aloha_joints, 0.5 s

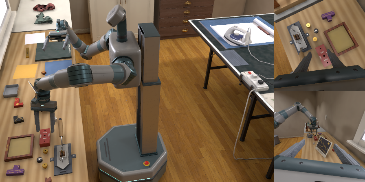R joints 32 42 8 126 -69 79 -12, 490 -199 1082, 23 95 -22, 96 -26 -11, 128. L joints -46 135 33 119 -87 70 133, 544 395 891, 9 30 -95, 96 -28 0, 70. Torso joints 592. Base. Camera 282 1663 2016, -16 -80 -58, -98 18 1
[-0.798, 2.351, 0.574, 2.069, -1.521, 1.220, 2.329, 0.54, 0.565, 0.730, 0.135, 2.205, -1.203, 1.374, -0.213, 1.00, 0.592, 0.000, 0.000, 0.000]

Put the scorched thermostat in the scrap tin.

[-0.406, 1.883, 0.376, 2.266, -1.750, 1.280, 1.426, 0.54, 0.568, 0.729, 0.132, 2.202, -1.205, 1.375, -0.213, 1.00, 0.592, 0.000, 0.000, 0.000]
